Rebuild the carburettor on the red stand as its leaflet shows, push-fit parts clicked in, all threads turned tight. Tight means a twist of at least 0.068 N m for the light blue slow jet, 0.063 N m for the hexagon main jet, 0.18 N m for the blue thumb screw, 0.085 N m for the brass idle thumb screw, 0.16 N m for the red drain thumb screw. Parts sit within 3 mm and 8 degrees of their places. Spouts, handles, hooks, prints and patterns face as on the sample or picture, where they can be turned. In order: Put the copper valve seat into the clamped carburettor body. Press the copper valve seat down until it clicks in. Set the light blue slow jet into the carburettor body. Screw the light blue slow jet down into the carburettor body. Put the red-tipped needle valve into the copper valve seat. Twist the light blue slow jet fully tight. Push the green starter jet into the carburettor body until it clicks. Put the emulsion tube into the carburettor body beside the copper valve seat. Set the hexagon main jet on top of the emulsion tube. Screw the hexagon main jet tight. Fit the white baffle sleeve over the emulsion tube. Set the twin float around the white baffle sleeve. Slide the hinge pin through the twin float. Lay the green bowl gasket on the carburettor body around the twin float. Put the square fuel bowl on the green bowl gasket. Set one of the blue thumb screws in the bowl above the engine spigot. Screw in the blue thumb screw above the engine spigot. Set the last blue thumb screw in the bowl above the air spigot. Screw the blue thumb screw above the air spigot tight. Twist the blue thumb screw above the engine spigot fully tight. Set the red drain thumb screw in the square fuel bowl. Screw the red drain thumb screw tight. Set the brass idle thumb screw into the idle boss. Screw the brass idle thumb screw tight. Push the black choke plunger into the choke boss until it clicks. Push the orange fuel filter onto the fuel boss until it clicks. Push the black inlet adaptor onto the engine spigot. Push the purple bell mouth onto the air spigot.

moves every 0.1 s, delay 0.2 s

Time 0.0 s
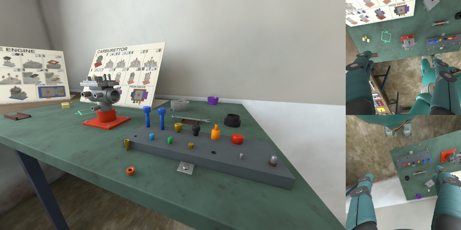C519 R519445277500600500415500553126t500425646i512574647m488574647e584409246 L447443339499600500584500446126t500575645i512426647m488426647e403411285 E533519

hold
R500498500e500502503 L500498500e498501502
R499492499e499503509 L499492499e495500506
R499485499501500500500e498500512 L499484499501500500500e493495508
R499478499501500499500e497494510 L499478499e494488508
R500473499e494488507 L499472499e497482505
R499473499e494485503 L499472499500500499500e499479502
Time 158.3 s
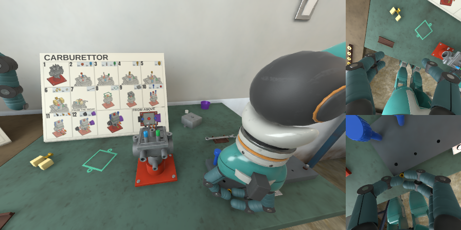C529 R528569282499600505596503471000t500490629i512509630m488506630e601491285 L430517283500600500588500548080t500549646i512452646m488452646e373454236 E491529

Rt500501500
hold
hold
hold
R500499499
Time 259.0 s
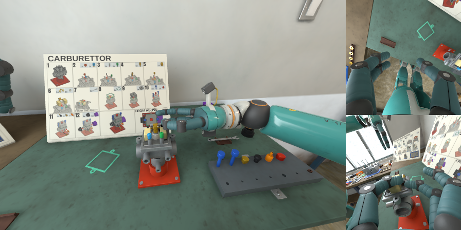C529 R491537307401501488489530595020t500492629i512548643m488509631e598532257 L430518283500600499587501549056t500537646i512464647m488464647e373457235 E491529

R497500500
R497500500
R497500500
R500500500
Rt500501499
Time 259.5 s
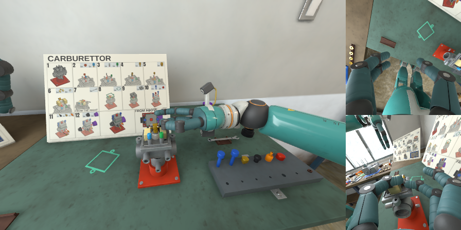C529 R490537307401501488489529595020t500491630i512548643m488509630e597532257 L430518283499600499587501549056t500537646i512464647m488464647e372457235 E491529

hold
hold
hold
hold
hold
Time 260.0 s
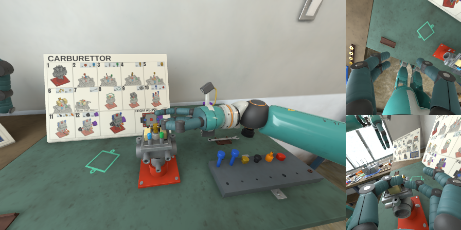C529 R490537307401501488489529595020t500491630i512548643m488509630e597532257 L430518283500600499587501549056t500537646i512464647m488464647e373457235 E491529

Rt500501500m500499500
Rt500499500m500501500
Rt500498500i500502502m500502500
Rt500497500i500503503m500503500
Ri500499500
Ri500496496
Ri500493493
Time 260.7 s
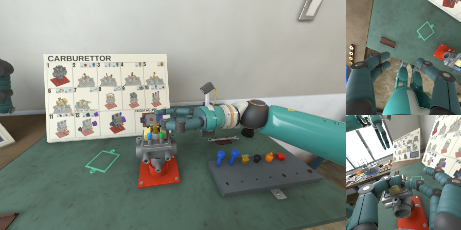C529 R490537307401501488489529595024t500489630i512551645m488510630e597532257 L430518283500600499587501549056t500537646i512464647m488464647e372457235 E491529

Ri500495492
Ri500494492m500501500
Ri500494492
Ri500493494
Ri500493497
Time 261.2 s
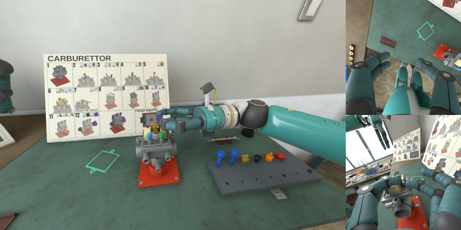C529 R490537307401501488489529595022t500488630i512542637m488511630e597532257 L430518283500600499587501549056t500537646i512464647m488464647e372457235 E491529

Ri500493499
Ri500493500
R502500500
R505500500
R509500501
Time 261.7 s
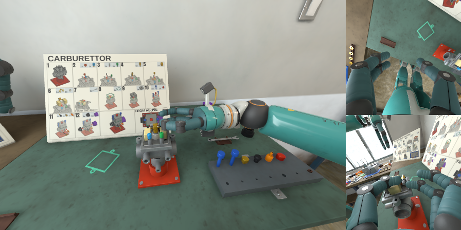C529 R490537307401501488489529595017t500488630i512532631m488512630e597532257 L430518283500600499587501549056t500537646i512464647m488464647e373457235 E491529

R513500502
R516499502t500497500i500498500m500501500
R516496502t500491501i500496500m500510500
R512496502t500490500i500495500m500511500
Rt500492500
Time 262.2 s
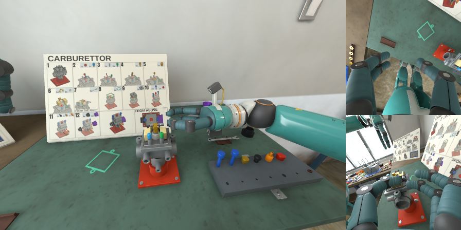C529 R496537308401501488489529595016t500488630i512529631m488512630e600532256 L430518283500600499587501549056t500537646i512464647m488464647e373457235 E491529

R501500500t500495499
Ri500498499
hold
Rt500499500i500499500
hold
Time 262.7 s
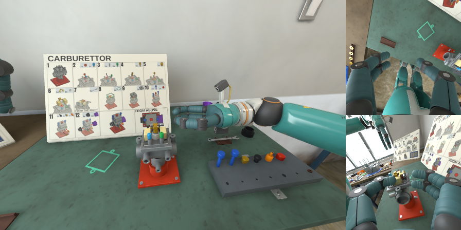C529 R499536308401501488489529595029t500477629i512524631m488523630e602531255 L430518283500600499587501549056t500537646i512464647m488464647e373457235 E491529

hold
Lt500501500i500499500m500499500
Lt500507502i500493502m500493502
Lt500520503i500481502m500481502
Lt500530501i500470501m500470501
Lt500528499i500470498m500470498
Lm500479497
Lt500512497i500489498
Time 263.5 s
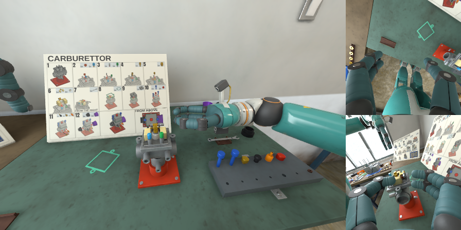C529 R499536308401501488489529595030t500476629i512523631m488523630e602531255 L430518283500600499587501549101t500560649i512442649m488441649e373457235 E491529

hold
Lt500503499
R503499500498500497500 L502504502500498500500t500495500i500505500m500505500
R513494499489501487500 L510519511500490500500t500487500i500512500m500512500
R523490497481503477500 L518534520500481500500m500512500
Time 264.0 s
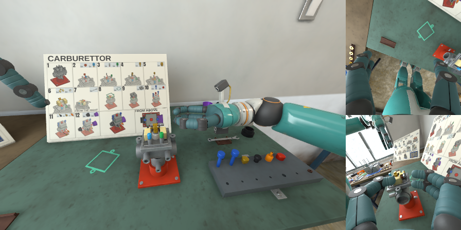C529 R499536308401501488489530595030t500476629i512523631m488523630e602531255 L430518283500600499587501549126t500575645i512426647m488427647e373457235 E491529

R528487497478506473500 L521541523500477500500t500490499i500510499m500511499
R529487497478508472500 L521542523500477500500t500493500i500510500m500511500
R528487496478510472500 L521542523500478500500t500494500i500511500m500512500
R527488496479512472500 L521541523500478499500t500495500i500512500m500512500
R527488496481514472500 L521541523501477500500t500494500i500511500m500512497
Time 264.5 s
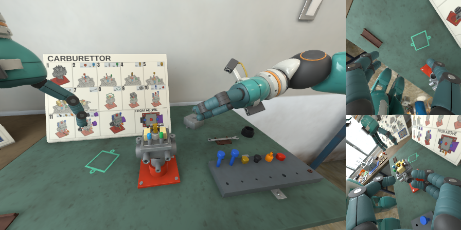C529 R512531307409541490517559579030t500476629i512523631m488523630e619506262 L439537293499600498565502576099t500559646i512443647m488444647e379467248 E491529

R527488496482517473500 L520540523501478500500t500493500i500511496m500512492
R527488496483519473500 L518536519500481500500t500492500i500512491m500508494
R526488496485520473500 L514530515500485500500t500491499i500506494m500505493
R525488496488522473500 L508524509501491500500t500491495i500504493m500502495
R525489496490523473500 L503518504t500491492i500502496
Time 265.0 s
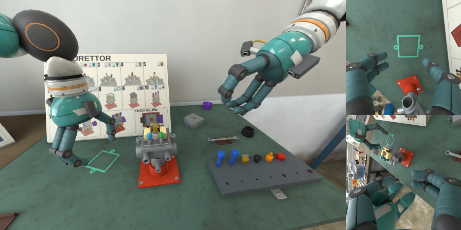C529 R529525304442581493573555541030t500476629i512523631m488523630e625473267 L450560306500600498528502596069t500548646i512462640m488462640e394484261 E491529

R525489496492524474500 L501509500t500493493i500502497m500501498
R524490496494524475500 Lt500493503i500506498m500506499
R522491497497522478500e488484511 L500500500t500501502i500500499m500500501
R518494497499519481500e490487510 Lt500498496i500499500m500499500e500496501
R513495497499515486500 Lt500494495i500503499m500503499
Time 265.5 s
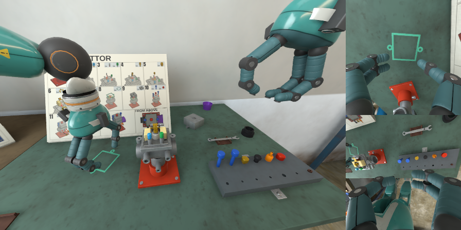C529 R542520303480598498598520501030t500476629i512523631m488523630e622464270 L451565307500600499526501597055t500538641i512466636m488466636e395487262 E491529

R509496498500510490500 Lt500500496i500498500m500498500
R505498499500505495500 Lt500501497
R501500500 Lt500503498
Lm500499500
hold
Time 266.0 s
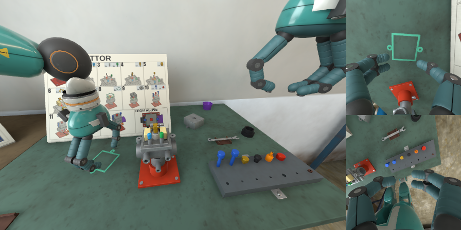C529 R548518302499600500598501481030t500476629i512523631m488523630e618459274 L451565307500600499526501597055t500536636i512465636m488465636e395486262 E491529

R500500500
L500502500
L501505500
L501506500501500499500
L501506501
L501505501
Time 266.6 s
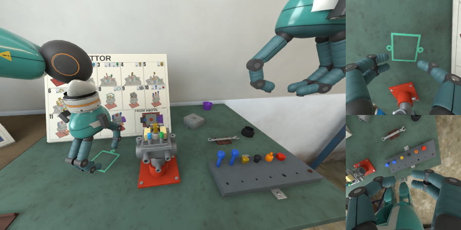C529 R548518302499600500598501481030t500476629i512523631m488523630e618459274 L451566307500600499526501597056t500537635i512464636m488464636e395486262 E491529

L501505500
L501506500
L501506500
L500505500
L500504500
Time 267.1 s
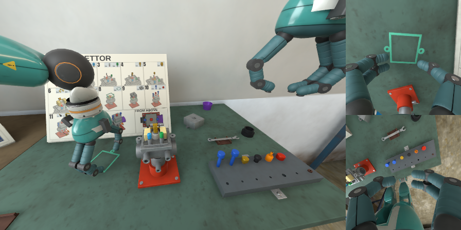C529 R548518302499600500598501481030t500476629i512523631m488523630e618459274 L452569307501600500526500597056t500537635i512464636m488464636e396488262 E491529

L500504500
L500503500
L500502500
L500502500
L500503500
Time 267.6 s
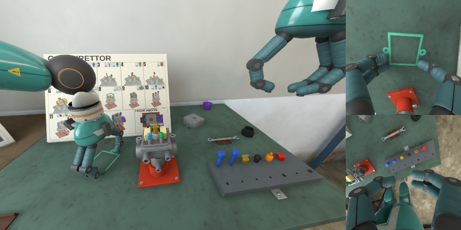C529 R548518302499600500598501481030t500476629i512523631m488523630e618459274 L452571307501600500526500597056t500537635i512464636m488464636e396489262 E491529

L500500500
Li500500501
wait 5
L500502500
L500503500501501500500
Li500501501
